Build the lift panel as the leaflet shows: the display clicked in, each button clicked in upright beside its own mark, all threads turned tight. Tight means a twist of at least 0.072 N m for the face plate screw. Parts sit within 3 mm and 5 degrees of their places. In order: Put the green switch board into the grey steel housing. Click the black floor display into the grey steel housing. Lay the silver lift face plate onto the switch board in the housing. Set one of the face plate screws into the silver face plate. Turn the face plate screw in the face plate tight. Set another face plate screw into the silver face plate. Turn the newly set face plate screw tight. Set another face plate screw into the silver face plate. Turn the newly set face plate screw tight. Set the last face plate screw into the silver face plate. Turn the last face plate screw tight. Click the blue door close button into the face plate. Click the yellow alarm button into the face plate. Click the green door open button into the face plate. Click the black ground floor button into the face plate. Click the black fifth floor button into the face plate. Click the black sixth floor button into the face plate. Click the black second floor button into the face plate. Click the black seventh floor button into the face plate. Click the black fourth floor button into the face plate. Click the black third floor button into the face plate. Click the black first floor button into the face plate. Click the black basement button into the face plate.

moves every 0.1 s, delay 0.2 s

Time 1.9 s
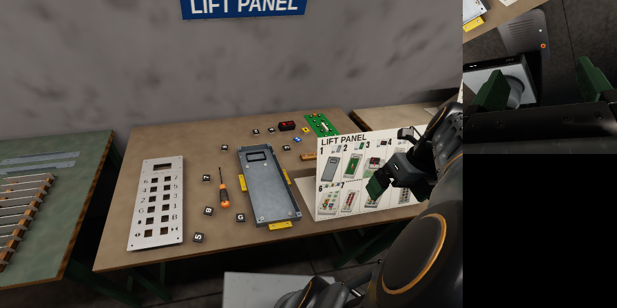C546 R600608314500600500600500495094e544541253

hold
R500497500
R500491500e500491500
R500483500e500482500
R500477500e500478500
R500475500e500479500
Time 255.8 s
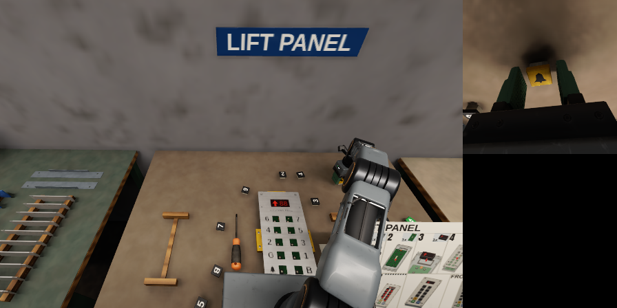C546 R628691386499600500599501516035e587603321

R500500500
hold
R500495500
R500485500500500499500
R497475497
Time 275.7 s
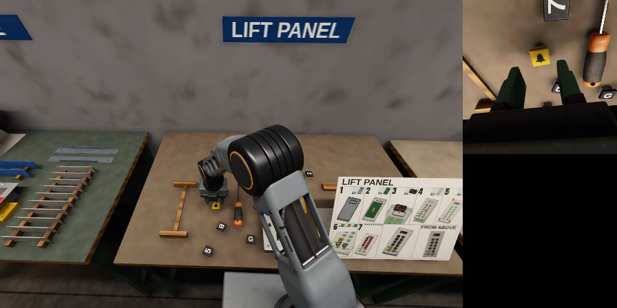C546 R490682354501600500600499496046e516568307

R501513499
R500508500
hold
hold
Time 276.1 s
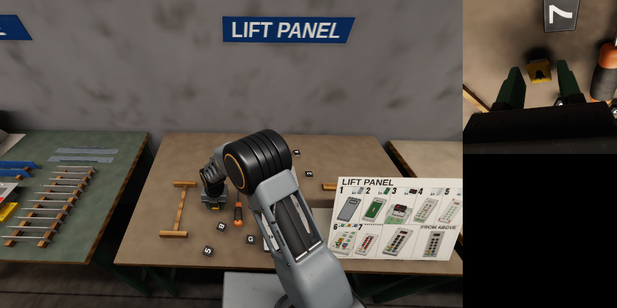C546 R490690354500600500600500495046e515572310

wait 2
R500500500500500500460
R500500500500500500460
R500500500500500500460
R501500500500500500460
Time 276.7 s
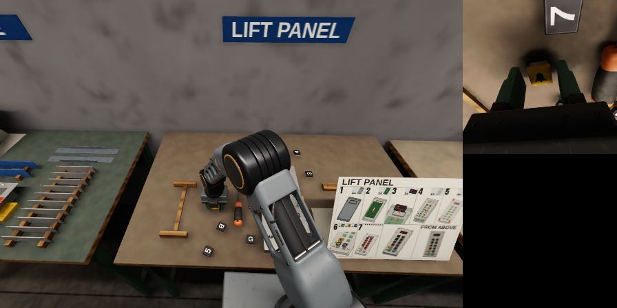C546 R490690354500600500600500495046e515572310

R501500500500500500466
hold
R500498500
R500489500
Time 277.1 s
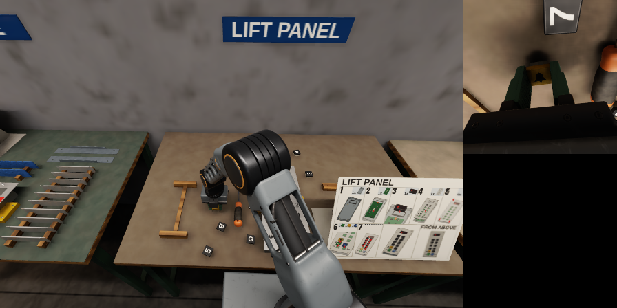C546 R490690354500600500600500495029e515572310

R501479499
R508472496
R518470493
R535478487
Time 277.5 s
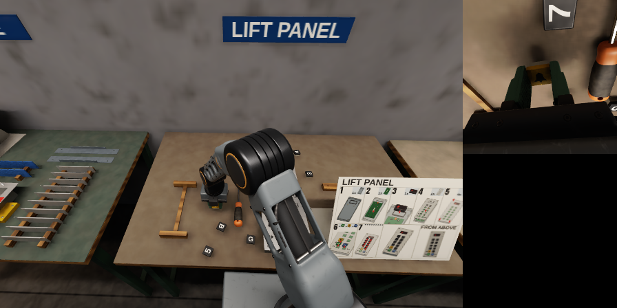C546 R490684354500600500600500495029e518567306

R548490482
R555497479
R557500478
R558501478
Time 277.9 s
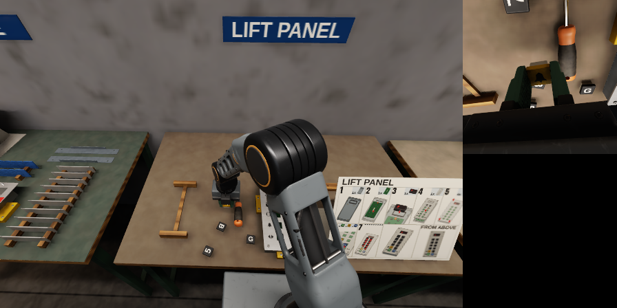C546 R507676347500600500600500495029e528557300

R557500478500499499500
R556500478
R554501479
R542501484
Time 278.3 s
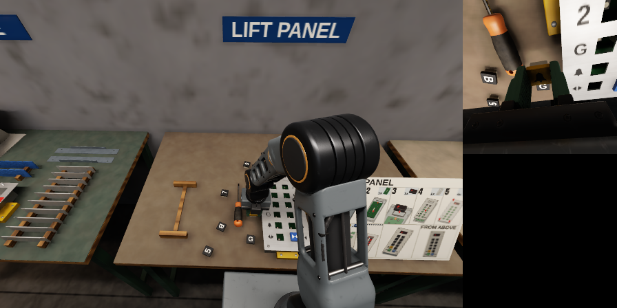C546 R531676337500600500600500496029e541552295

R528500490
R514500495
hold
hold
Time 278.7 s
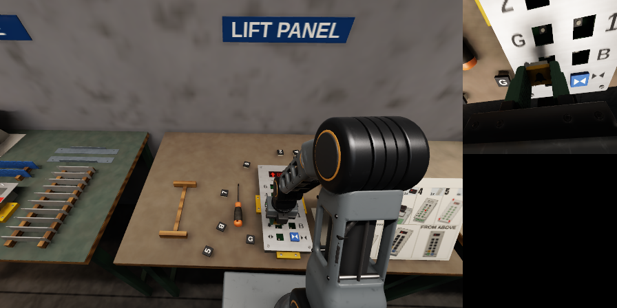C546 R547676331500600500600500496029e547550293

hold
R501505500
R502511499
R501512499
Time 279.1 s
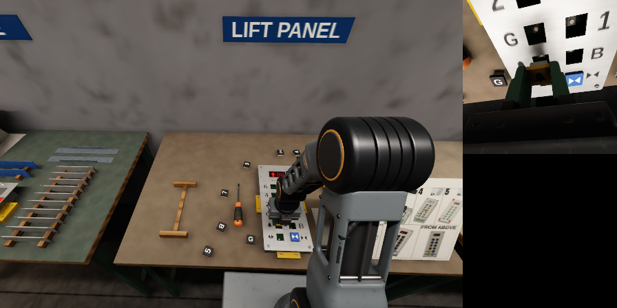C546 R548677331501600500600499496029e547551294

R500510499
R500509500
R500508500
R500506500
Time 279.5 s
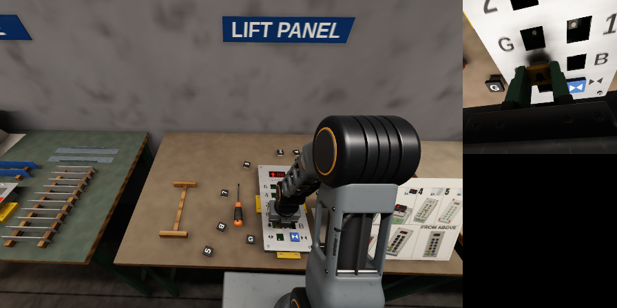C546 R548681330501600500600499496029e547553298

R500505500
R500506500
R500506500
R500506501
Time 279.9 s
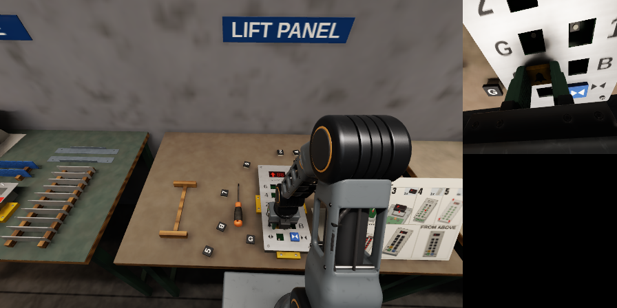C546 R548683330500600500600500496029e547554300

hold
hold
R500503501500500500510
R500500501500500500507
hold
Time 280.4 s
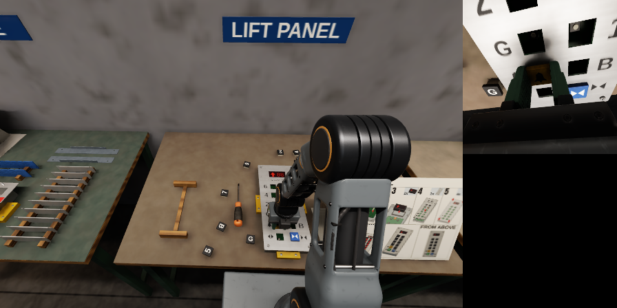C546 R548683331500600500600500496029e547554300

hold
hold
hold
hold
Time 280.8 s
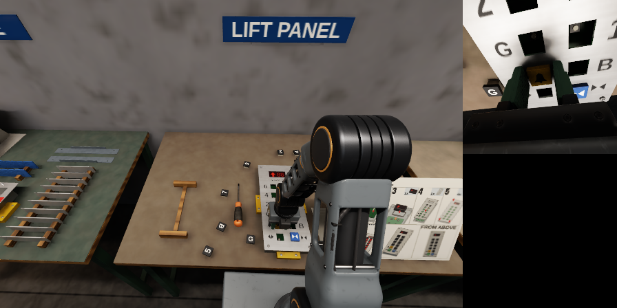C546 R548683331500600500600500496036e547554299

hold
R500493499
R500486499
R500483500
R500485500
R500491500
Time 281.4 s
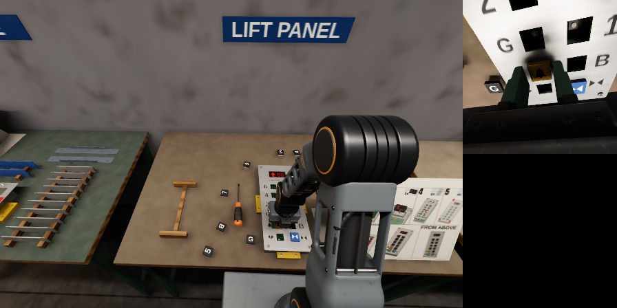C546 R548679330500600500600500496036e547551295

hold
hold
hold
B501500500
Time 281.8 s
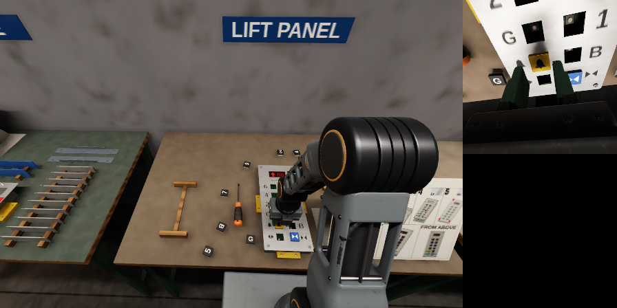C546 R548676330500600500600500496036e547550292

B503500500
B504500500
hold
B502500500
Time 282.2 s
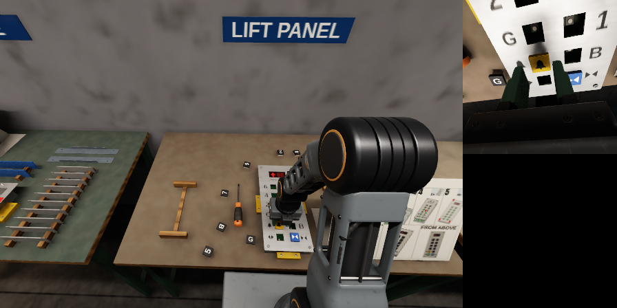C546 R548676330500600500600500496036e547550292

hold
B503500500
B504500500
B505500500
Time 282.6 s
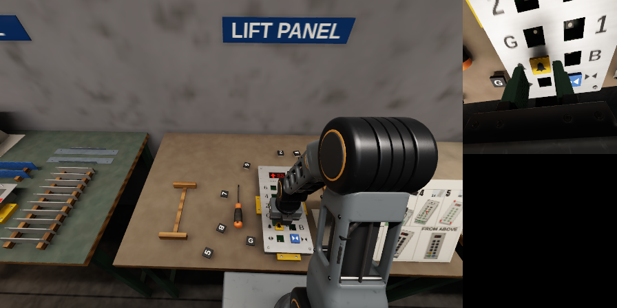C546 R548676330500600500600500496036e547550292

B505500500
B507500500
B508500500
B508500499
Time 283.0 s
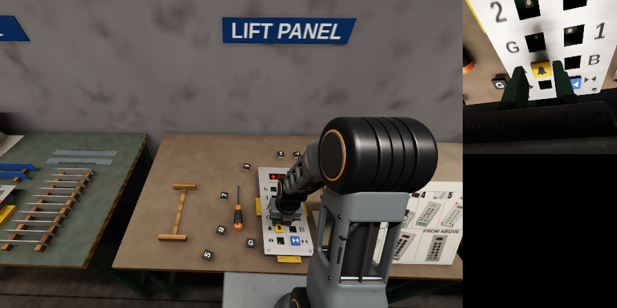C546 R548676330500600500600500496036e547550293

B508500499
B509500500
B510500500
B510500500
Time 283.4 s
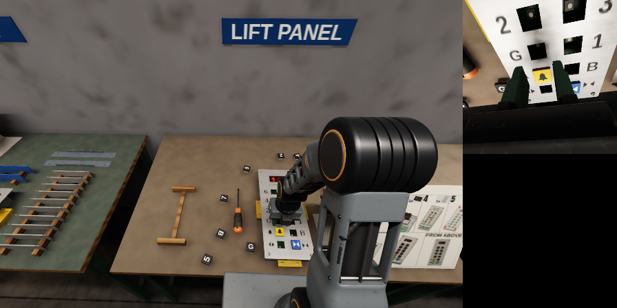C546 R548676330500600500600500496036e547550293

B510500499
B511500499
B511500500
B511500500
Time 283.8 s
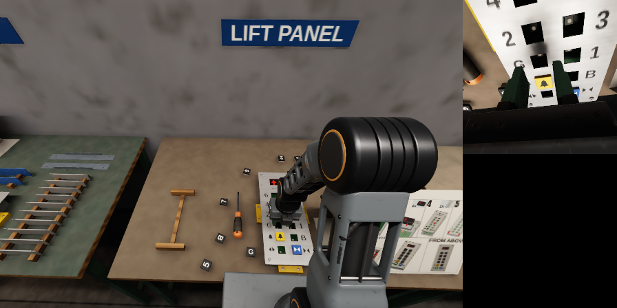C546 R548676330500600500600500496036e547550293

B510500500
B510500500
B510500500
B510500499
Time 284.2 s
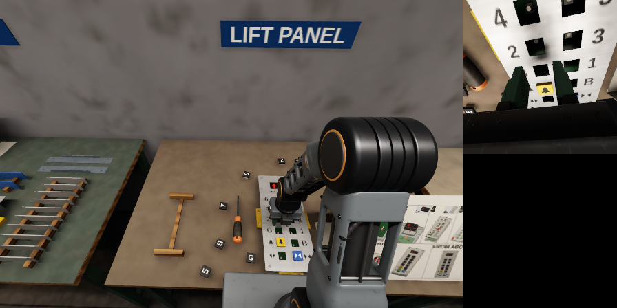C546 R548676330500600500600500496036e547550293

B509500499
B508500500
B507500500
B507500500
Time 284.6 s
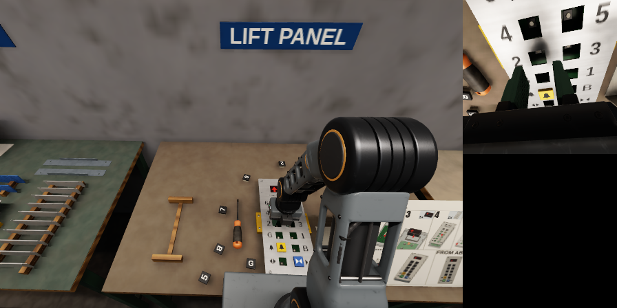C546 R548676330500600500600500496036e547550293

B506500500
B505500500
B504500500
B504500500
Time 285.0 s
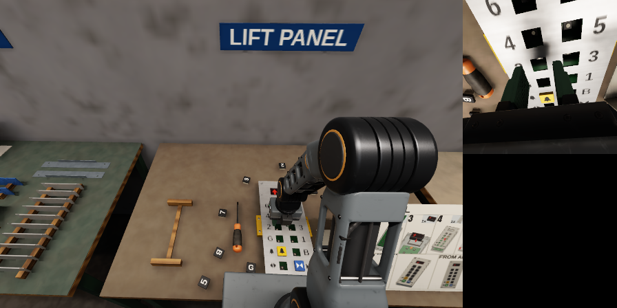C546 R548676330500600500600500496036e547550292

hold
hold
hold
B501500500
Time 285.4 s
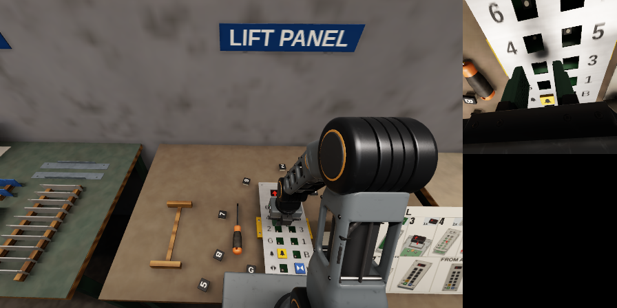C546 R548676330500600500600500496036e547550292

hold
B501500500
B501500500
B502500500
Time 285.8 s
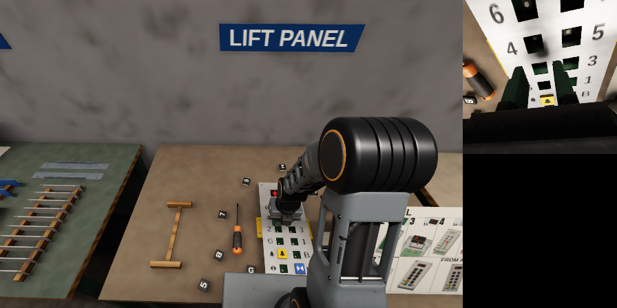C546 R548676330500600500600500496036e547550292

B503500500
B503500500
B503500500
B503500499
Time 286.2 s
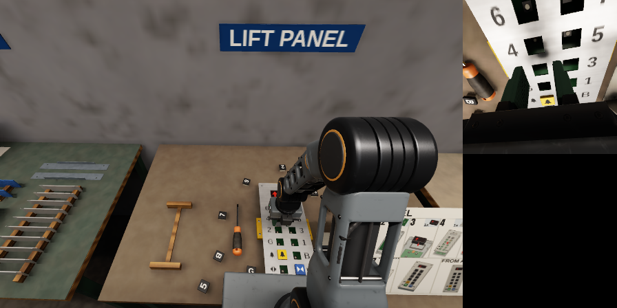C546 R548676330500600500600500496036e547550292

B504500499
B504500500
B504500500
B504500500
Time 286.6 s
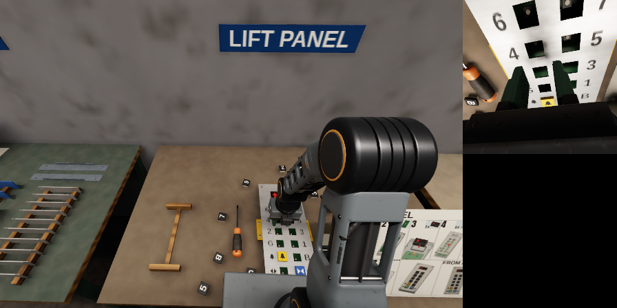C546 R548676330500600500600500496036e547550293

B505500500
B505500500
B505500500
B505500500
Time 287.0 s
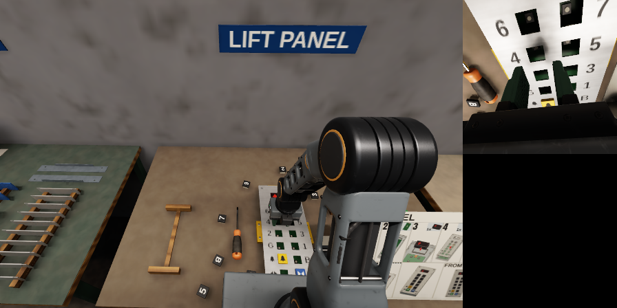C546 R548676330500600500600500496036e547550293

B506500500
B506500500
B505500500
B505500500
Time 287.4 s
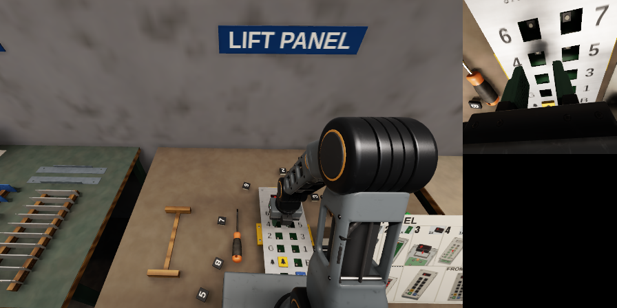C546 R548676330500600500600500496036e547550293

B506500500
B506500499
B505500499
B505500500
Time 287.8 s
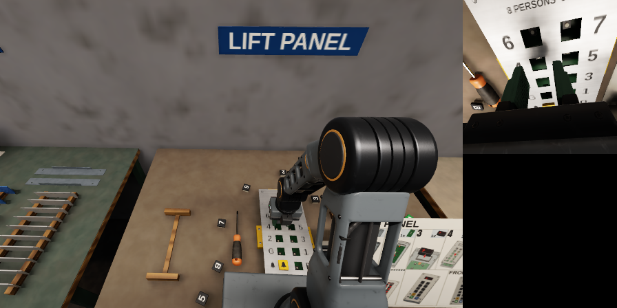C546 R548676330500600500600500496036e547550293

B505500500
B505500500
B504500500
B504500500
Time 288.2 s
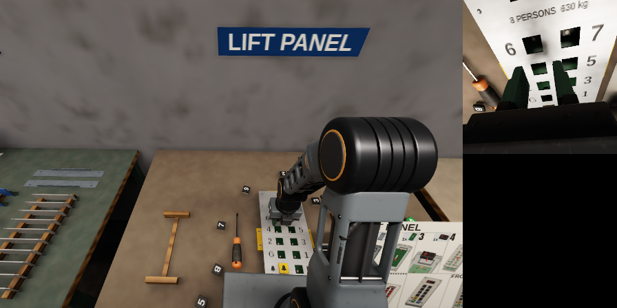C546 R548676330500600500600500496036e547550292

B504500500
B504500500
B504500500
B503500500
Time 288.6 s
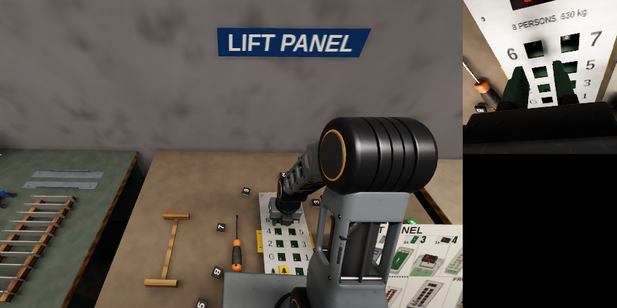C546 R548676330500600500600500496036e547550292

B503500500
hold
B502500500
hold
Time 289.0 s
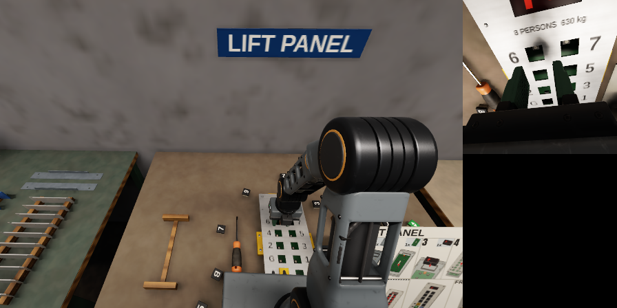C546 R548676330500600500600500496036e547550292

B502500500
hold
hold
hold
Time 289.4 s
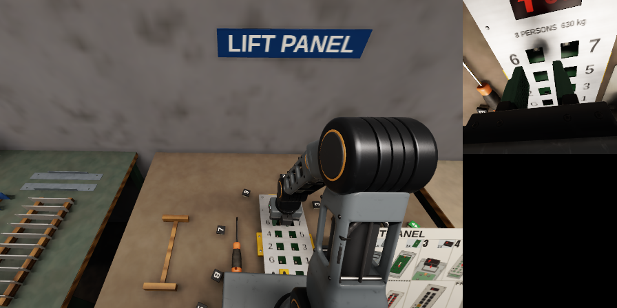C546 R548676330500600500600500496036e547550292

hold
hold
R510500500500502500510
R523500500500505500500
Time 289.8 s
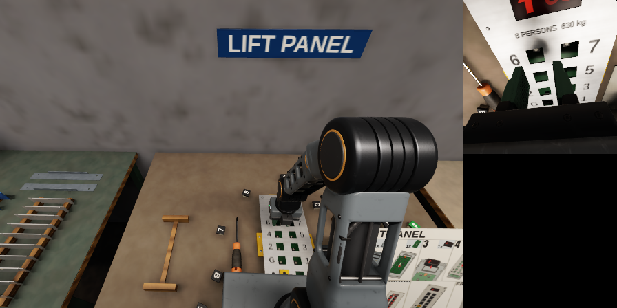C546 R548676330500600500600500496036e547550292

R539501501500509500500
R552501501500512500500
R559501501500514500500
R560501501500514499500
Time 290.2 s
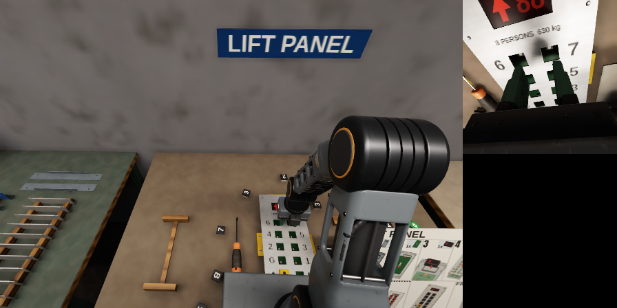C546 R561676331500600500599500486042e555551293

R561502501500514499500
R560501501500514499500
R561501500499514499500
R561501501499514499500
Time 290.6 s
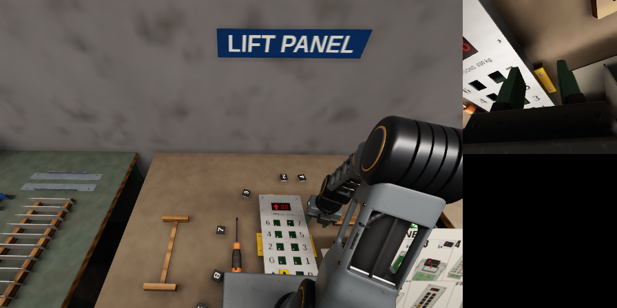C546 R587677331499600500594501465046e568554293

R560501501500514499500
R561501501500514499500
R561501501500514500500
R560501501500514500500
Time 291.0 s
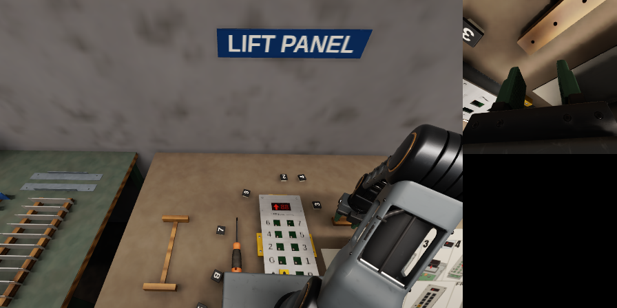C546 R613678331500600500584500446046e581560293

R560501501500514499500
R560501501500514499500
R561501502500515499500
R560501502500515499500
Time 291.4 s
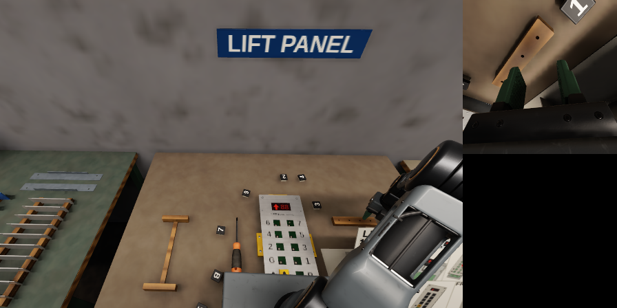C546 R639678331499600500571500430046e594569293

R558501501500514499500
R557501501500513500500
R545501501500510500500
R529501501500507499500
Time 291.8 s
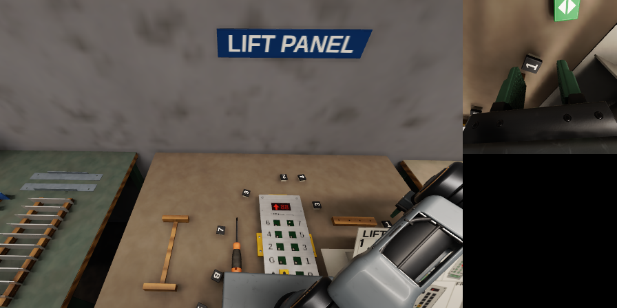C546 R665679331500600500554500416046e606585293

R513500501
hold
hold
hold
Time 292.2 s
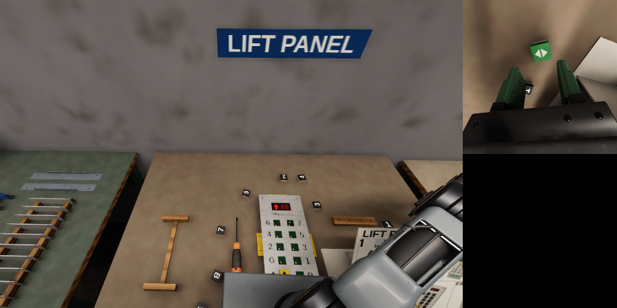C546 R676679332500600500547500412046e610591293

R503511501500498500500
R506523501500495500500
R506525500
R503520500
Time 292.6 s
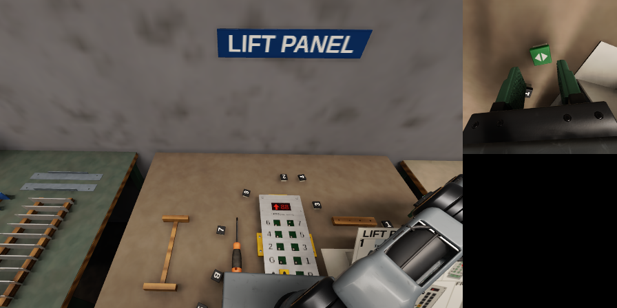C546 R677684332500600500550500413046e611596294

R501513500501499499500
R500508500
R500503500500500500500
hold
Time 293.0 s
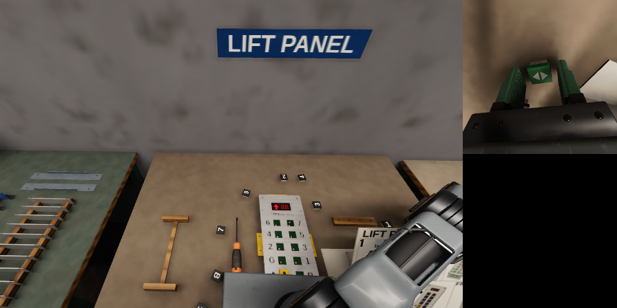C546 R678690332500600501552500414046e612600294

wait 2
R500500500500500500460
R500500500500500500460
R500500500500500500460
hold
R500500500500500500460
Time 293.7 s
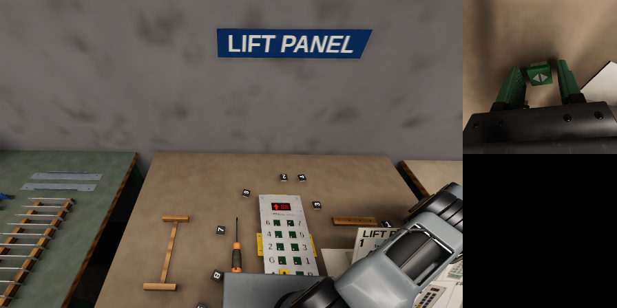C546 R678691332500600500551500414045e613600294

hold
hold
hold
R500495500
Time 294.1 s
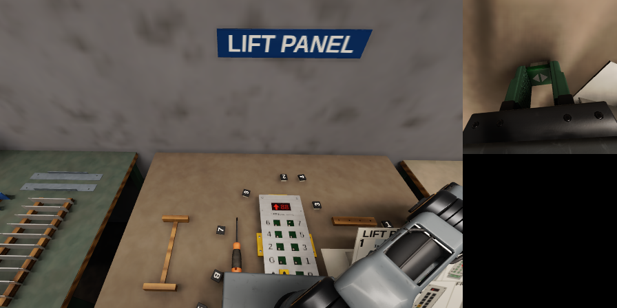C546 R678691332500600500551500414029e613600295

R499484500
R495474500500499500500
R487468500500497500500
R472472500500494500500
R455482500500490500500
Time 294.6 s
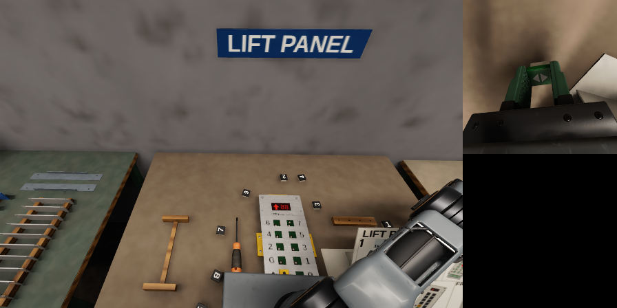C546 R676683332500600500552500415029e610592294

R443492500499488500500
R439497499499487501500
R439499499500487501500
R439499500500487501500
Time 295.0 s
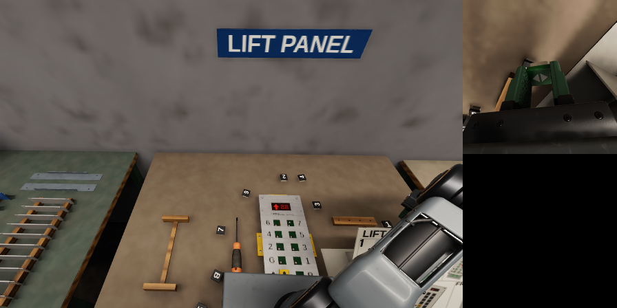C546 R656676332501600500565499424029e598573293

R438499500500487501500
R439499500500486500500
R439499500500486500500
R438499500499487501500
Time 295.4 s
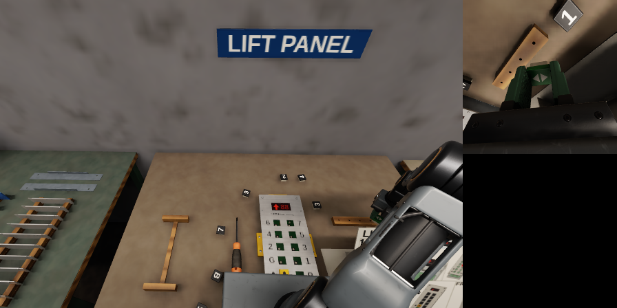C546 R629675332501600500578500438029e585561293

R438499500499487501500
R439499500500486501500
R439499500500486501500
R439499500500487501500
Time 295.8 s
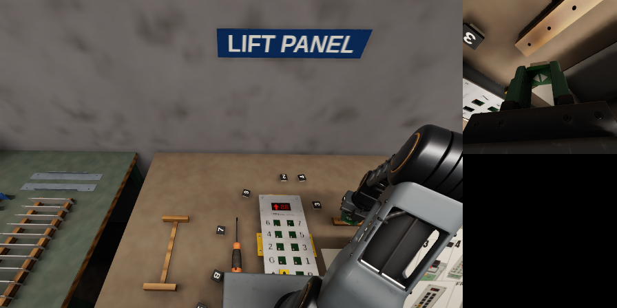C546 R602675332501600500589499455029e571554292

R438499500500487501500
R438499500500486501500
R439499500500487501500
R440499501500487501500
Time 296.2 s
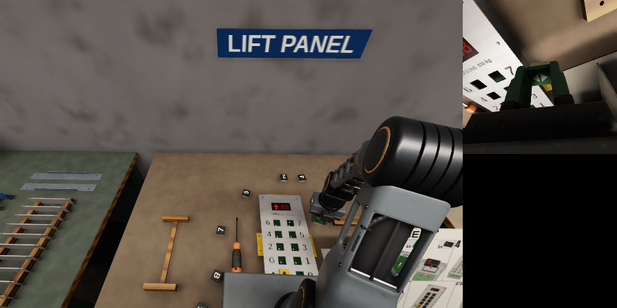C546 R575674332501600500597499474029e558550291

R447499500500488501500
R462499500500492501500
R478499501500496501500
R491500501
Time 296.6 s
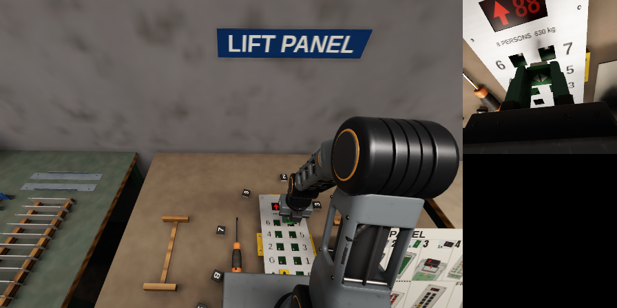C546 R552673331500600500600499492029e548549290

R497500501500499500500
hold
hold
B497500500
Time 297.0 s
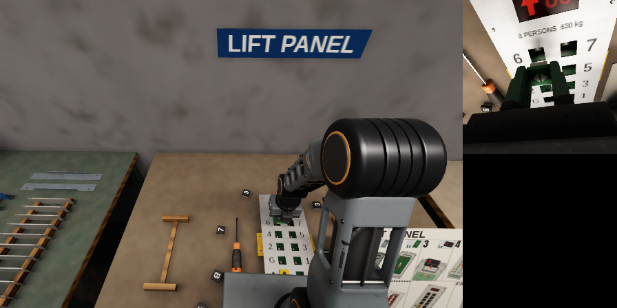C546 R548673332500600500600500495029e547549290

B487500501
B473500501
B459500501
B449500502
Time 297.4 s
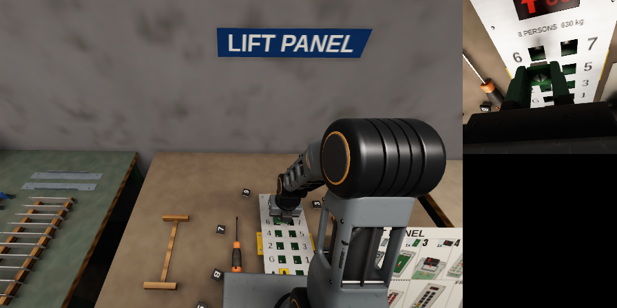C546 R548674331500600500600500495029e547549287

B443500502
B440500502
B441500503
B446500503
